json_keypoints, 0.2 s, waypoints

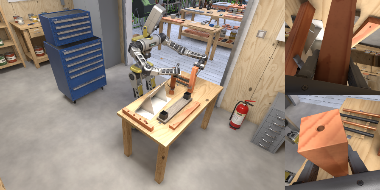R 382 52 951, -47 64 -61, 81 59 0, 50. L 523 230 951, -2 -79 -61, 100 -2 0, 50. Base. Camera 1206 -1370 1860, -53 60 -59, 74 68 2
{"right": {"points": [437.9, -24.7, 1023.6, 353.6, 31.6, 950.5, 410.0, 72.8, 950.6]}, "left": {"points": [524.8, 324.2, 1024.6, 557.7, 228.8, 950.8, 487.8, 230.3, 950.9]}, "base": [0.0, 0.0, 0.000]}

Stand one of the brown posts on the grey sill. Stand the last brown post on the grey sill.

{"right": {"points": [437.7, -25.1, 1027.7, 357.5, 33.2, 953.7, 405.7, 68.6, 953.6]}, "left": {"points": [525.3, 323.4, 1027.6, 553.2, 228.2, 953.8, 493.4, 229.3, 953.9]}, "base": [-0.1, 0.0, 0.000]}
